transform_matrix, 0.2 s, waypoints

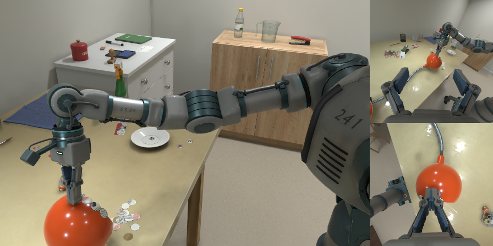R 610 46 179, -9 27 -96, 94 -31 -17, 0. L 461 414 359, 53 -82 -22, -80 -57 19, 96. Base. Camera 273 540 685, 16 -86 -49, -98 -19 2
right matrix: 0.343 0.935 -0.086 0.610 0.912 -0.309 0.270 0.046 0.226 -0.171 -0.959 0.179; gripper: 0.000
left matrix: 0.284 -0.797 0.533 0.461 -0.075 -0.573 -0.816 0.414 0.956 0.192 -0.222 0.359; gripper: 0.096
base: 0.000 0.000 0.000

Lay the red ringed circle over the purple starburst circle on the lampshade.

right matrix: 0.384 0.911 -0.148 0.613 0.899 -0.332 0.287 0.047 0.212 -0.243 -0.946 0.179
left matrix: 0.284 -0.797 0.533 0.461 -0.076 -0.573 -0.816 0.414 0.956 0.191 -0.223 0.359
